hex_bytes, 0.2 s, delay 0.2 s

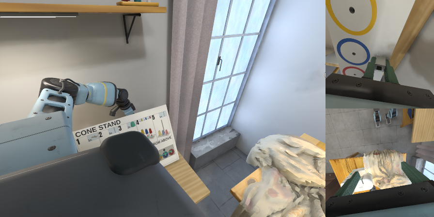R 381 139 2, 0 100 0, -61 0 80, 110. L -190 555 674, 20 97 14, -51 -2 86, 23. Base. Head 53 34. Camera 637, 0 57 82, 100 0 0

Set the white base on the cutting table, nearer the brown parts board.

80080080080080080000078C801642800800800FF2800800800800800
